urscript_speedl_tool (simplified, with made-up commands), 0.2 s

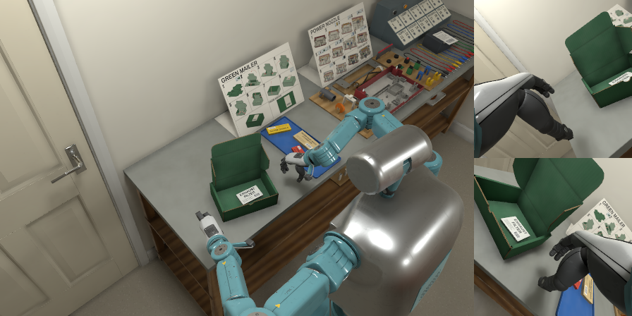R 216 1223 947, 0 100 0, -71 0 70, 51, tips 15 14 124, 21 80 125, 4 80 125. L -81 1154 663, -6 91 40, 53 37 -76, 85, tips 15 3 124, 21 -96 125, 4 -97 125. Base. Camera 1336, 0 76 64, 100 0 0

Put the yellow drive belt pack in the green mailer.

right: speedl(in_tool([-0.198, 0.167, 0.008, -0.02, 0.02, 0.41]), a=5)
right: rq_move(118)
right: set_thumb([0.000, 0.000, 0.000])
right: set_index([0.000, 0.000, 0.000])
right: set_middle([0.000, 0.000, 0.000])
left: speedl(in_tool([0.000, 0.000, 0.000, 0.00, 0.00, 0.00]), a=5)
left: rq_move(30)
left: set_thumb([0.000, 0.000, 0.000])
left: set_index([0.000, 0.000, 0.000])
left: set_middle([0.000, 0.000, 0.000])
set_base([0.000, 0.000, 0.00])
